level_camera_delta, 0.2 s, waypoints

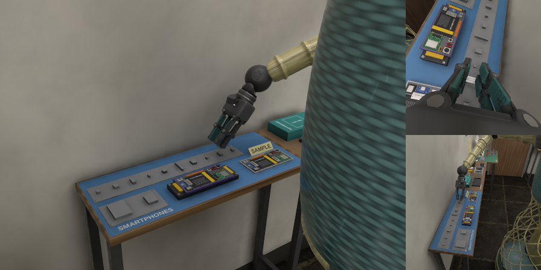R 65 564 1075, -53 79 -32, -54 -1 84, 21. Camera 636, 1 46 89, 100 -2 0

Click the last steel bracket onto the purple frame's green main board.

R495492464500500500495
